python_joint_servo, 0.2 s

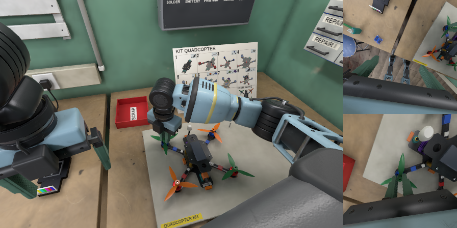R joints 85 33 -69 92 68 -96 113, 524 -176 883, 1 0 -100, -85 -52 -1, 14. L joints 109 22 -65 119 -80 112 -82, 360 68 1097, 0 0 -100, 0 -100 0, 110. Torso joints 450. Base. Head -25 43. Camera 163 -35 1370, 66 -31 -68, -42 -91 0
right.servo_j([1.487, 0.568, -1.200, 1.604, 1.187, -1.682, 1.967])
right.gripper.move(0.014)
left.servo_j([1.901, 0.387, -1.139, 2.069, -1.403, 1.953, -1.435])
left.gripper.move(0.110)
torso.move(0.450)
base.move(0.000, 0.000, 0.000)
head.move(-0.435, 0.752)

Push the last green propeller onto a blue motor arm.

right.servo_j([1.486, 0.564, -1.202, 1.598, 1.185, -1.684, 1.964])
right.gripper.move(0.000)
left.servo_j([1.899, 0.388, -1.140, 2.069, -1.404, 1.953, -1.436])
